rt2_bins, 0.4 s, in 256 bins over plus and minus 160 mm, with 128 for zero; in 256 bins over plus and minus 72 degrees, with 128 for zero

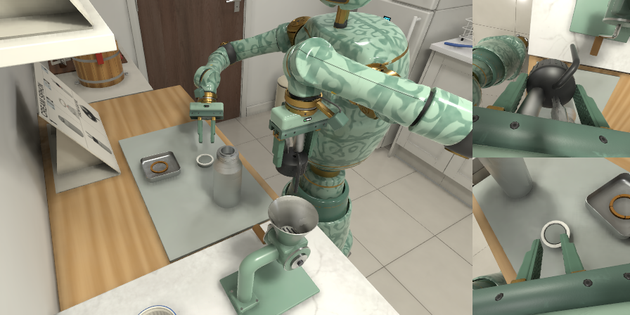R 492 6 80, 17 71 -68, 97 -24 -1, 28. L 364 368 270, -1 0 -100, 98 19 -1, 68. Base. Camera 632 846 694, -22 -74 -63, -97 26 3

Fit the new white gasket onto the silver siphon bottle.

0 138 151 105 128 128 128 103 128 128 128 128 128 128 120 128 128 128
